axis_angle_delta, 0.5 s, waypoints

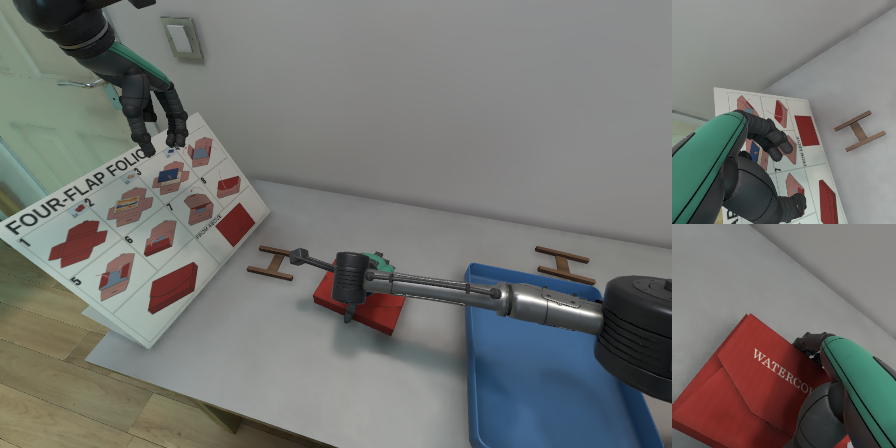R 495 -19 771, 2 0 -100, 93 -36 2, 96, tips 15 -27 114, 21 115 118, 4 115 120, -13 113 119, -28 108 100. L 522 299 1096, -28 -1 -96, -96 9 28, 44, tips 15 -17 125, 24 -77 125, 6 -76 126, -10 -40 66, -22 -39 60. Base. Head 4 38. Camera 132 6 1318, 72 6 -70, 7 -100 -1

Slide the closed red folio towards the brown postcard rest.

right position: 4.1 -1.8 -0.1; rotation: -0.04 0.02 1.00 7.1; thumb: 0.0 0.0 -0.1; index: 0.0 -0.2 0.1; middle: 0.0 0.1 0.0; ring: 0.0 -0.1 0.0; little: 0.0 0.0 0.0
left position: 1.2 6.1 1.6; rotation: 0.04 0.16 0.99 22.0; index: 0.0 0.1 0.0; middle: 0.0 0.1 0.0; ring: 0.0 0.0 -0.1; little: 0.0 0.0 0.0
base: 0.0 0.0 0.0
